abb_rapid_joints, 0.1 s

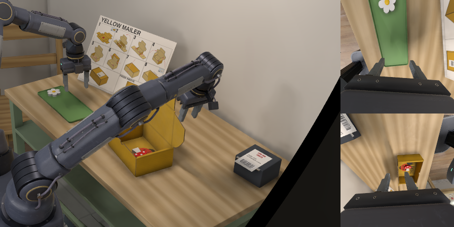R joints 13 41 28 51 -19 89 -76, 596 -221 244, 3 34 -94, -100 10 0, 40. L joints 22 31 14 83 -29 66 -99, 510 349 113, 0 -1 -100, 98 -20 0, 70. Torso joints 463. Base. Camera -441 -1342 1161, 56 65 -51, 78 -62 7
T_ROB_R: MoveAbsJ [13.3,41.2,28.2,51.2,-18.7,89.1,-76.4], vmax, fine, tool0;
T_ROB_R: g_MoveTo 40.1;
T_ROB_L: MoveAbsJ [21.6,31.0,13.8,82.9,-28.9,65.9,-99.5], vmax, fine, tool0;
T_ROB_L: g_MoveTo 70.4;
Set_torso [462.7];
Set_base [0.0,0.0,0.0];

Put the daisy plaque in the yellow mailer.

T_ROB_L: MoveAbsJ [27.4,31.3,13.5,79.1,-28.4,66.7,-108.9], vmax, fine, tool0;
Set_base [-0.2,-0.1,0.0];
